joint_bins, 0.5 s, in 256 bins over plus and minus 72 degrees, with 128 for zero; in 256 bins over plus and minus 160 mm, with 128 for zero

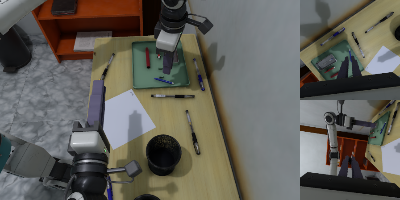R joints 49 1 -53 89 -73 49 -145, 366 256 194, -26 97 0, 0 0 -100, 12. L joints 111 61 -110 76 100 -92 7, 504 454 80, 0 1 -100, -11 -99 -1, 12. Torso joints 199. Base. Camera 546 2 600, -12 52 -85, 97 22 0

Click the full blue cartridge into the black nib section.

128 128 128 128 128 128 128 16 117 130 128 131 125 140 127 25 128 128 128 128
